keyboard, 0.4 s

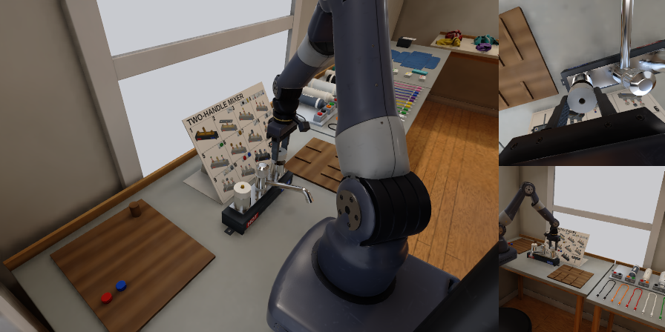R 116 508 738, 0 100 0, -59 0 -81, 47. Base. Camera 655, 2 61 79, 100 -3 0

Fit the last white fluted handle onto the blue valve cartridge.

> f10 w1 x9
